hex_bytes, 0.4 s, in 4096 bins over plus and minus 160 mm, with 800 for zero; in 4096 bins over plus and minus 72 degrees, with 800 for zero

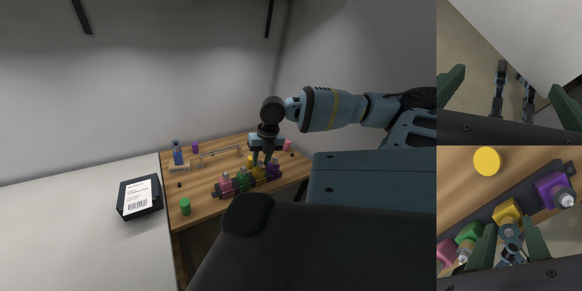R 159 366 417, -1 100 0, 100 1 5, 34. L -330 188 -35, 0 100 0, 54 0 84, 110. Head -57 34. Camera 460, 0 57 82, 100 0 0

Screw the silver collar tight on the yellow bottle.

8008008007FE8002C5B15800800800800800800000800800
